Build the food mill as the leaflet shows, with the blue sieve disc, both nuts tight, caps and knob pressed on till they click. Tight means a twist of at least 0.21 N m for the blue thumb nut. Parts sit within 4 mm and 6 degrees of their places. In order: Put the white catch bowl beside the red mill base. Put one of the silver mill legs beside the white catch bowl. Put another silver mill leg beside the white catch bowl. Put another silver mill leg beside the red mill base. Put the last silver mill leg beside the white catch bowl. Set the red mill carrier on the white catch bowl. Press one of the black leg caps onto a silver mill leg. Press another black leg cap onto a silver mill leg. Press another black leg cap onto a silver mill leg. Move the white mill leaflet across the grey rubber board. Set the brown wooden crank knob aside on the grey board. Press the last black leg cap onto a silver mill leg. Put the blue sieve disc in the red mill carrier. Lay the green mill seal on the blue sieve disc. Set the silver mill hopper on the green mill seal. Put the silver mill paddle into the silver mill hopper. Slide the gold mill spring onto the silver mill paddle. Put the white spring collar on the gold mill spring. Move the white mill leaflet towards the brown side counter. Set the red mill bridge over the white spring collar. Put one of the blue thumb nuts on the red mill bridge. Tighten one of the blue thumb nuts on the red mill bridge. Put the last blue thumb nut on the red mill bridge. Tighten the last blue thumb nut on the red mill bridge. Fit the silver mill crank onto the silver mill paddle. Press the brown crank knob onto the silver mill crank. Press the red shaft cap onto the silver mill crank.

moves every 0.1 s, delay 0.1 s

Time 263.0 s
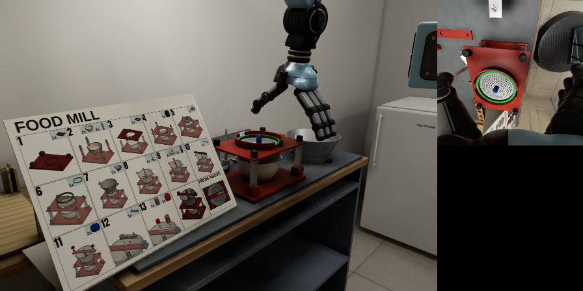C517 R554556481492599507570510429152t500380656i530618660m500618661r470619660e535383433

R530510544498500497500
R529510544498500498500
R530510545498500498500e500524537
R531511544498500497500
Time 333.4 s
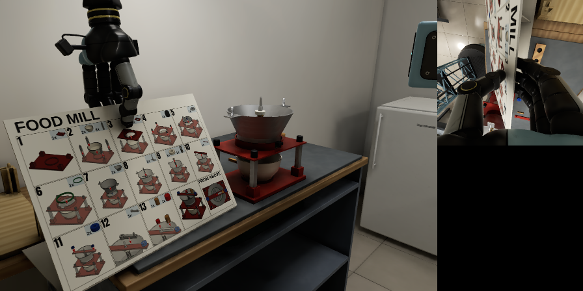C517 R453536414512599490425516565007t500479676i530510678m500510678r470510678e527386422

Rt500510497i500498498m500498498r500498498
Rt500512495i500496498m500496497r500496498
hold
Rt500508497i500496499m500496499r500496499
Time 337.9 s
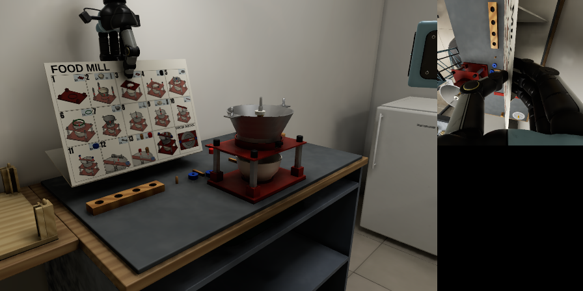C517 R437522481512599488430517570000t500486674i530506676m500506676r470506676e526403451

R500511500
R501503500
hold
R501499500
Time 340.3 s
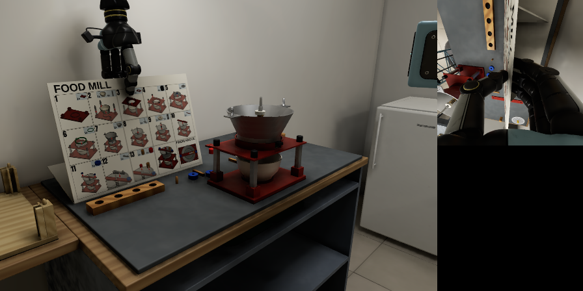C517 R437530481511599488430516570000t500486674i530506676m500506676r470506676e524407452

hold
hold
R497501504501500501500t500517492i500491496m500492497r500491496
R493502507t500513494i500493497m500494498r500493497
R492503509t500511496i500494498m500495499r500495498
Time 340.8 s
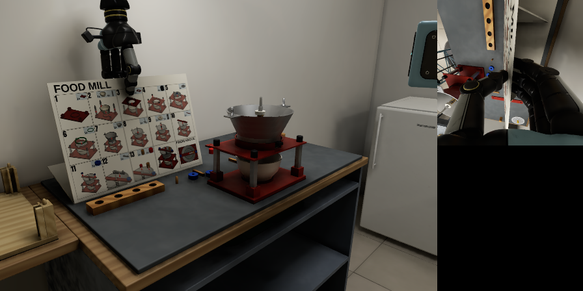C517 R436530482511599489430515570000t500486674i530507676m500507677r470506676e523408452

R492504509501500501500t500509496i500495498
R493504508t500508497m500496498r500496498
R493505508501500501500t500507497i500496498m500497498
R492506509501500501500t500506498m500497499r500496499
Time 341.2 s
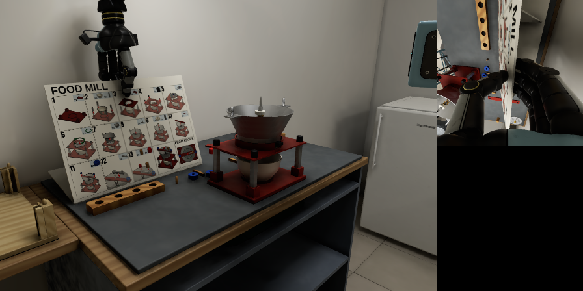C517 R433532486510599490430514570000t500485674i530507677m500507677r470507677e521413453

R493506509501500501500i500496499r500496499
R493506508501500501500t500505498
R493506508501500501500
R493507508501500501500r500496498
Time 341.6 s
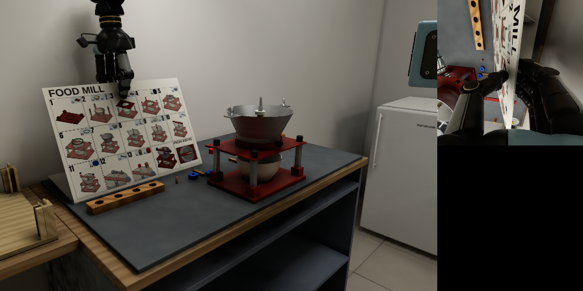C517 R430534489509599491430513570000t500485675i530508677m500508678r470508677e520416454

R494507507501500501500t500504498
hold
R500502501t500504499
hold
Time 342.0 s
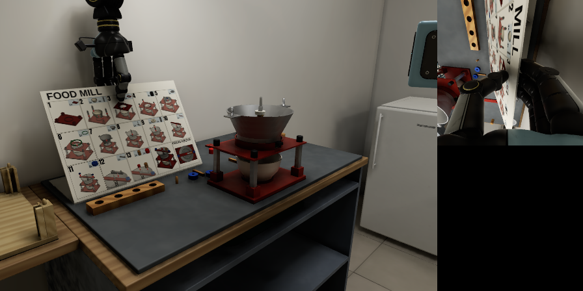C517 R427536492508599492430511570000t500485674i530508677m500508678r470508677e518420455

hold
R500499500
hold
hold
hold
R500499500
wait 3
R500500500t500503499i500497498m500498499r500497499
Rt500501500i500499500m500499500r500499500
Rt500499500i500501500m500501500r500501500
hold
Rt500498500i500501500m500501500r500501500
Rm500501500
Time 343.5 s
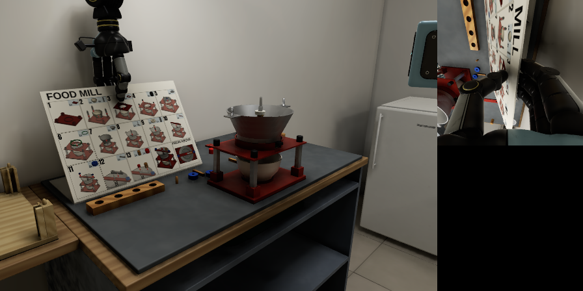C517 R427536492508599492430511570003t500483675i530510678m500510678r470510678e518420455

Rt500496500i500503500m500503500r500503500
Rt500492500i500510499m500509499r500511499
Rt500489501i500514499m500513500r500515499
Rt500487501i500517500m500515500r500516500
Rt500487501i500514501m500514501r500513501
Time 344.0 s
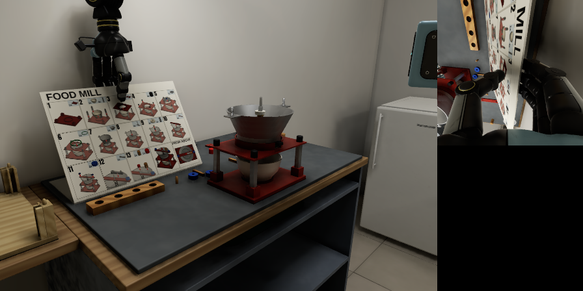C517 R427536492508599492430511570025t500473676i530523677m500522678r470523677e518420455

Rt500492500i500508501m500509500
Rt500496500
Rt500500499r500501500
Rt500501500
hold
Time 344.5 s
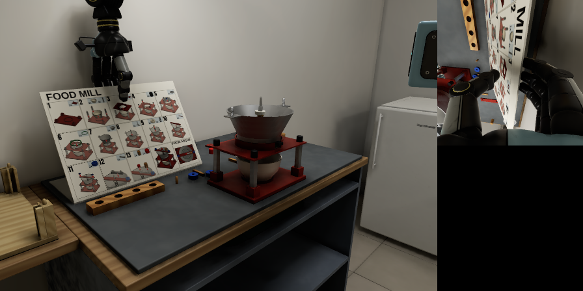C517 R427536492508599492430511570040t500467676i530530678m500530678r470530678e518420455

hold
R499492501501500501500
R499484503503500502500
R499478503503500503500
R499478501503500503500
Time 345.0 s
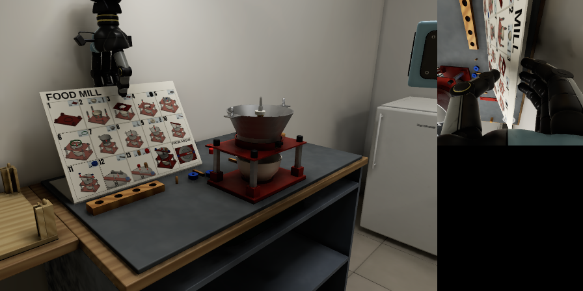C517 R426530493505600495430507571040t500467676i530530678m500531678r470530678e520416454

R499479501503500503500
R500481500502500502500
R500488500501500501500
R500496500
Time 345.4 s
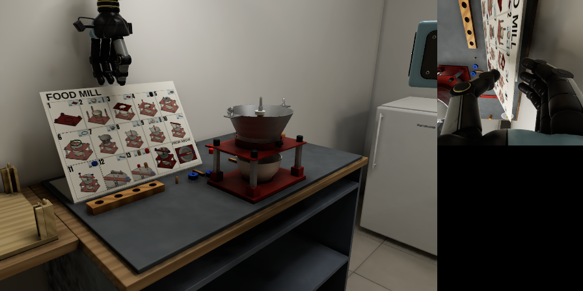C517 R426523493502600498429502571040t500467676i530530678m500531678r470530678e522410452

hold
hold
R509494500500503500500
R518490500500507500500
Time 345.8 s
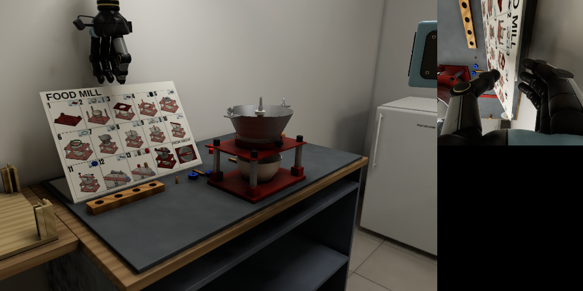C517 R427522493502600498431503572040t500467676i530530678m500531678r470530678e523407452

R532495501501513501500
R543507502501518501500
R548516503500520500500
R547520504500520500500
